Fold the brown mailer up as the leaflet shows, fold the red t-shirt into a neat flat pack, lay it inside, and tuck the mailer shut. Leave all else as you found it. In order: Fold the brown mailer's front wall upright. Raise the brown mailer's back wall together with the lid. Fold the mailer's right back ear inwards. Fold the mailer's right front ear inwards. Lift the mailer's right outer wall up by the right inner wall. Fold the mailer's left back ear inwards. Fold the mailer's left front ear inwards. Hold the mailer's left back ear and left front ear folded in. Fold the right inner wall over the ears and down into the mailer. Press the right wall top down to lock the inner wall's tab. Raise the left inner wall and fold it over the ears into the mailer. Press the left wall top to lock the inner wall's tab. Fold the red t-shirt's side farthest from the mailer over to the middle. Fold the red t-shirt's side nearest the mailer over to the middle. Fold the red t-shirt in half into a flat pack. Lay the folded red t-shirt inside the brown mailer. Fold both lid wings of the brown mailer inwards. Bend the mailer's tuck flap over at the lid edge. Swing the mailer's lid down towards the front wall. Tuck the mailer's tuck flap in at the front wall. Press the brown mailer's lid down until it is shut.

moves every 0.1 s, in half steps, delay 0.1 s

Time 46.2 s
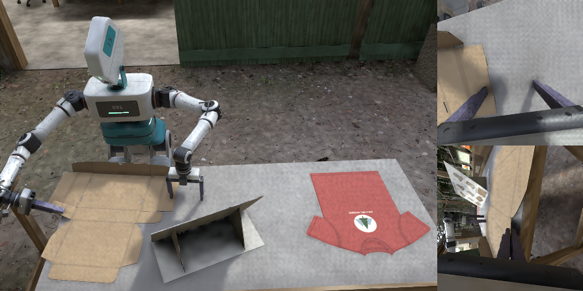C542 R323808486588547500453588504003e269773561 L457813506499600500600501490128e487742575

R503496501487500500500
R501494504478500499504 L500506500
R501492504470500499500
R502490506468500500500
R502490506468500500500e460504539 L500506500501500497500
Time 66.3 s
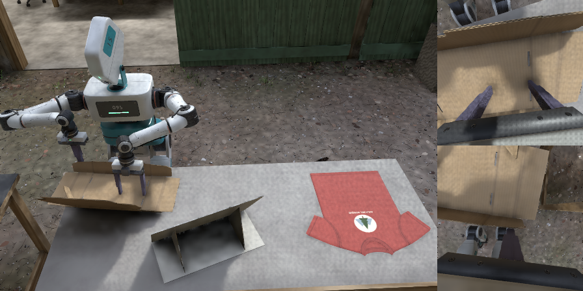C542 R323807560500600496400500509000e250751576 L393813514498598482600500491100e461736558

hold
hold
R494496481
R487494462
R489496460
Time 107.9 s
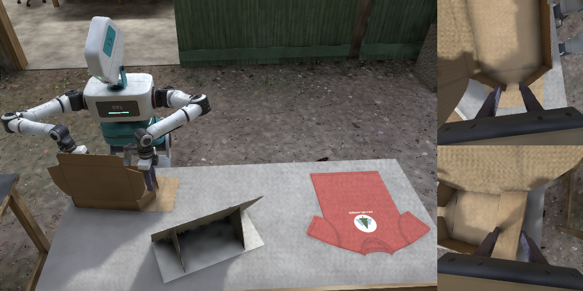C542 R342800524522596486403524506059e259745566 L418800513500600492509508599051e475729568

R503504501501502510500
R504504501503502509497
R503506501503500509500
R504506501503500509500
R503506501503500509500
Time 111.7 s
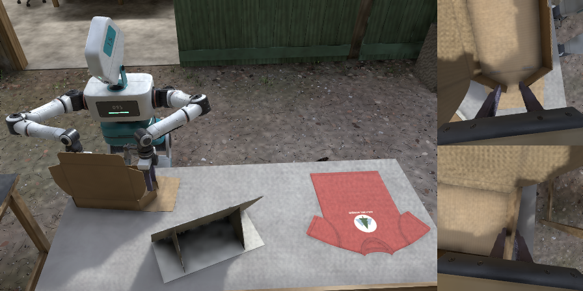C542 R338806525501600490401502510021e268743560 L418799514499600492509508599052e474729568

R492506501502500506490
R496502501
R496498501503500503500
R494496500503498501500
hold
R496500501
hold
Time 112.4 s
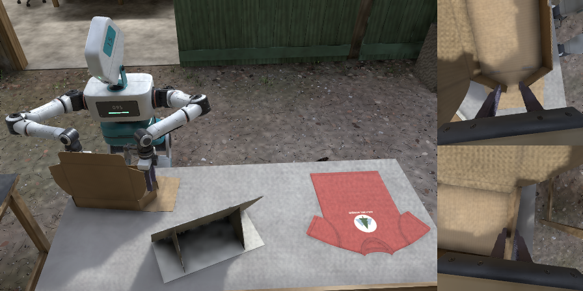C542 R338805524502600490401503510019e268743560 L418799514500600493509507599051e474729568

hold
R501504502501500504510
R504506501502500506509
R506508500
R508508499501498504511
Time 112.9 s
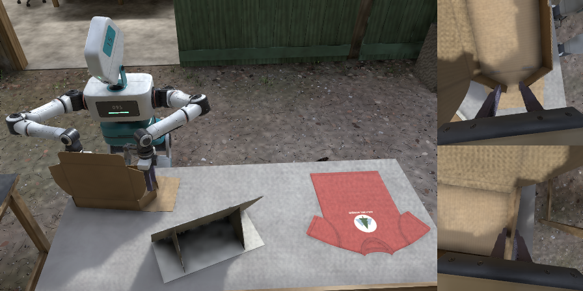C542 R338806525501600491401501510023e269743560 L417799514500600492509508599051e474729568

R508512499
R504516499501500502503
R504520499
R504520499502500499504
R506522498
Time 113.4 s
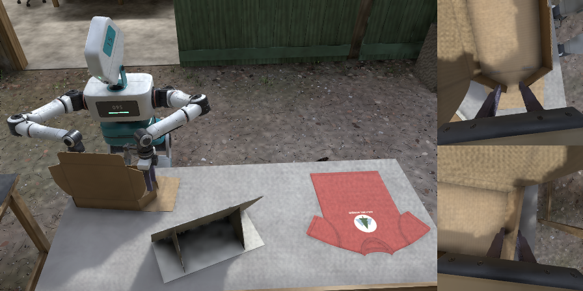C542 R339808525499600491400500510030e270743559 L417799514500600492509508599051e474729568

R501520497
R502514499
R502510499
R502508499
hold
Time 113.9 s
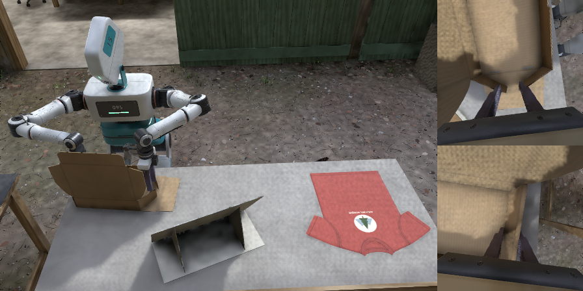C542 R340811524499600492400500510034e270745558 L417799514500600493509507599052e474729568

hold
hold
R499500498499498498493
R497496499499498498490
R496496499499500498490
R496498499499500498485
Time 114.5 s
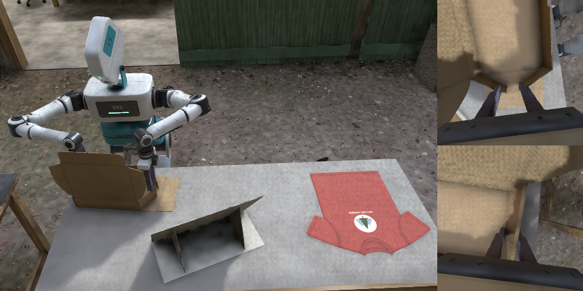C542 R339811524500600491400501509026e269745559 L418799514500600493509507599051e474729568

R498500501499500498500
R498502501499500498490
R498500501500500500490
R497500499500500500491
R497500499500498500492
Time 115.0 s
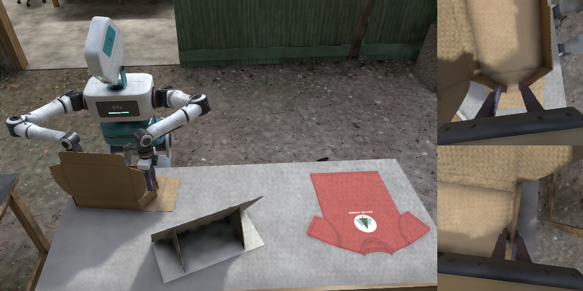C542 R338811525502600491401503510015e267745560 L418799514500600493509507599051e474729568

R497500499501498502493e499490503
R500500500501500502494
R500498500500500500495
R500500500499500498495
hold
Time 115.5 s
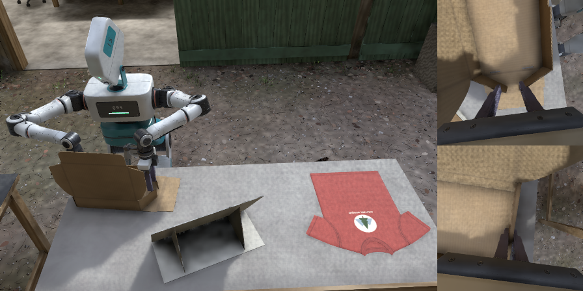C542 R337811525500600491400501510009e268744560 L418800514500600492509507599051e474729568

hold
hold
hold
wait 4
R501498497499498498506
hold
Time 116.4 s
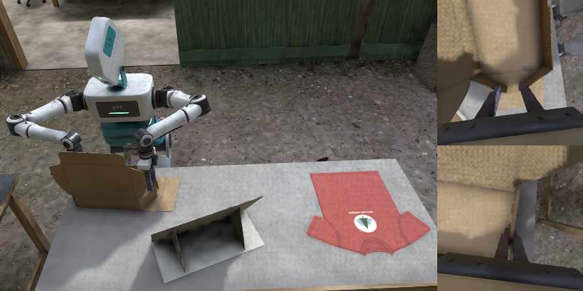C542 R337811525499600492400500510008e269744560 L418799514500600492509508599051e474729568

R502504499499500498500
R500508500
R500510500
R500510500
R502512499
R502516499
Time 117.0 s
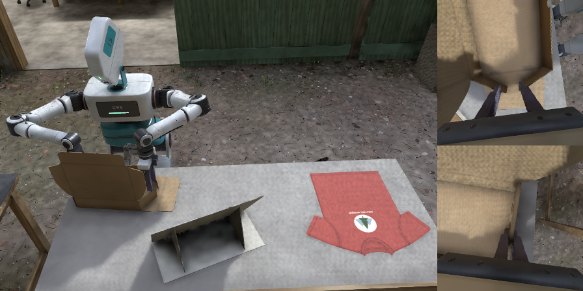C542 R337811525499600491400500510009e268744560 L418799514500600492509508599051e474729568

R502518499
R500522500
hold
R500522500500500500506
hold
hold
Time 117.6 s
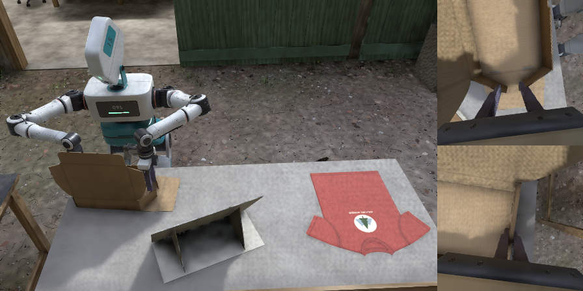C542 R337812525499600491400500510009e268744560 L418799514500600492509508599051e474729568

hold
hold
hold
hold
R500520500502500499509
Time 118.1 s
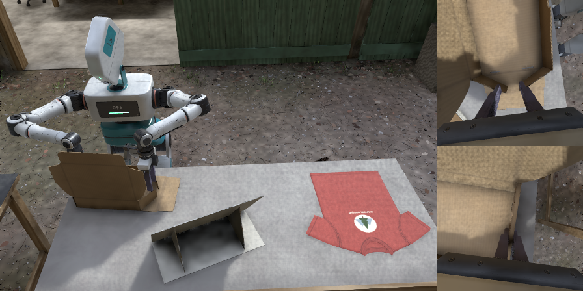C542 R337812525499600491400500510009e268744560 L418799514500600492509508599051e474729568

R500518500
hold
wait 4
R500504500500500500511
R500498500500500500517
R502494499
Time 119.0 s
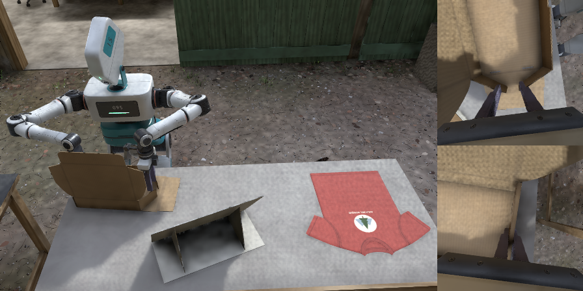C542 R337813525499600491400500510009e268745560 L418799514500600493509507599051e474729568

R502492499
R502492499
R500492500
R500488500
R500482500
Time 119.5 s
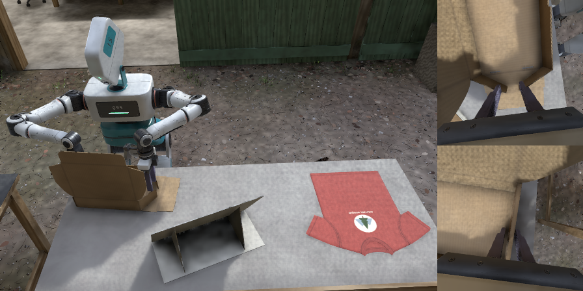C542 R337810525500600491400500510026e268743560 L418800514500600493509507599051e474729568

hold
R501496497
hold
R500500500
R500498500
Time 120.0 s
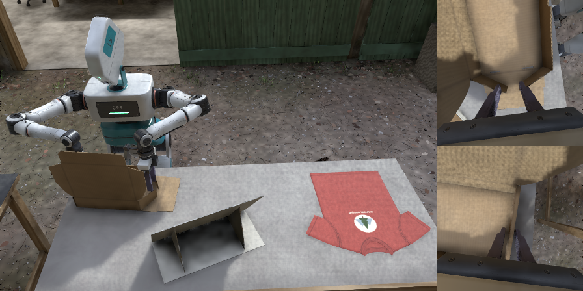C542 R337808525500600491400501510026e268743560 L418800514500600493509507599051e474729568

R499482498503500501500
R499464498504500501500
R501456497
R499456498504500499497
R499454496
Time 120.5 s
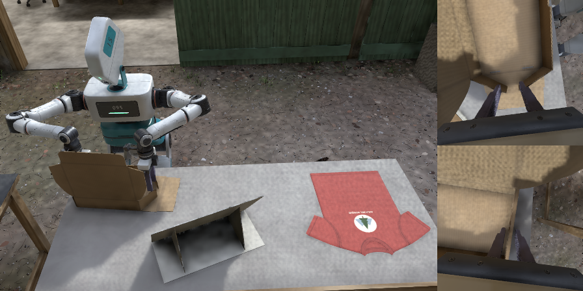C542 R337800524500600493400500510026e269739560 L418800514500600493509507599051e474729568

R499458496503500501500
R501476496503500501474
R501494496
hold
R499502498
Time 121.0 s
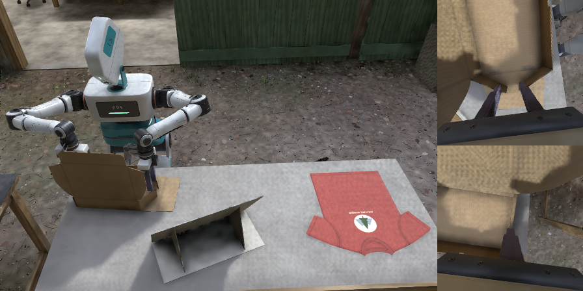C542 R337793523500600495400500510000e271737560 L418800514500600492509507599051e474729568

hold
hold
R500510500
R500518500
R499516498
R499510498
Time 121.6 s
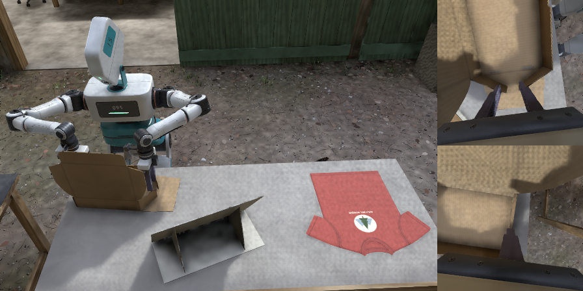C542 R337795523500600495400500510000e270738560 L418800514500600493509507599051e474729568

R499508498
R502510499
R502512499
R502514499
hold
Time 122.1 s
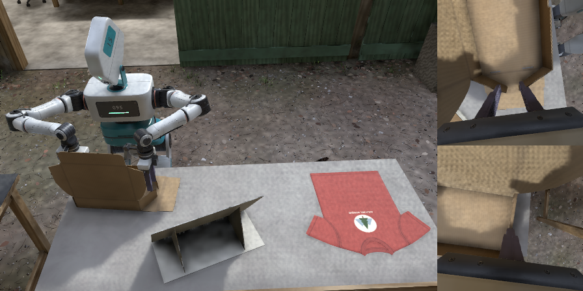C542 R337796523500600495400500510000e270738560 L418799514500600492509508599051e474729568

hold
R499498498500500500510
R499482498500500500532
R499480498
R500488500
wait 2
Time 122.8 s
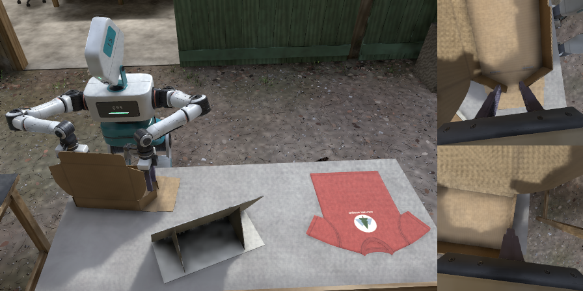C542 R337793523500600495400500510006e270737560 L418800514500600492509508599051e474729568

hold
R500504500
R500522500
R500540500
R500548500
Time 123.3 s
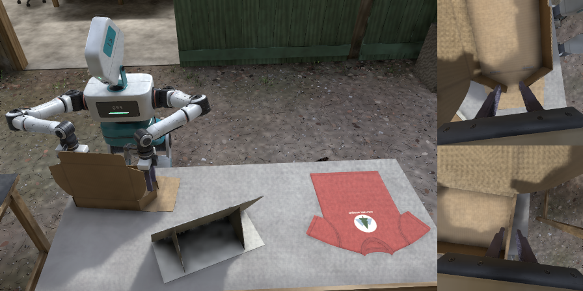C542 R337795524500600495400500510032e270738560 L418800514500600492509508599051e474729568

R501548502
R500548500e496514499
R500546500
R502528499
hold
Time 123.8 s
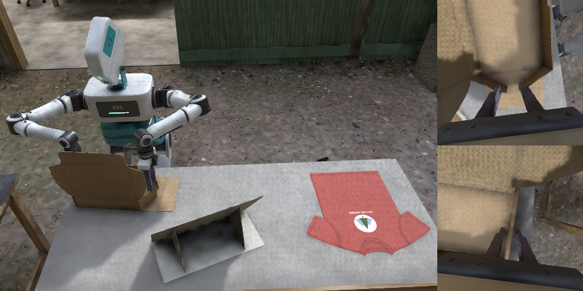C542 R336809524500600495400500510032e269743560 L418800514500600492509508599051e474729568

hold
R500500500500498500492
hold
hold
R499502498500502500492
